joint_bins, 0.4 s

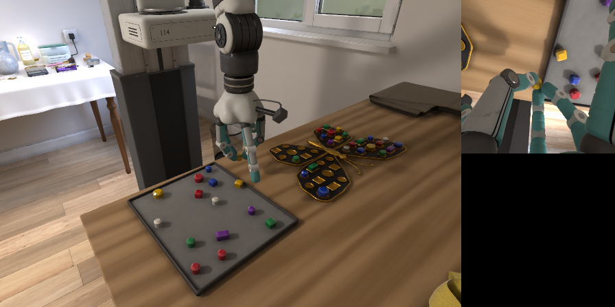R joints 7 41 117 -1 22 123, 507 -59 63, 0 0 -100, -64 -77 0, 11, tips 0 -13 147, 108 -35 133, 7 10 146, -9 12 148, -107 -35 134. Torso joints 744. Camera 931 -385 385, -70 50 -52, 59 81 -2

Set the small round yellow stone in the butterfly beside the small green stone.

88 135 121 128 128 174 0 128 128 128 128 128 129 127 128 127 128 128 128 128 128 128 128
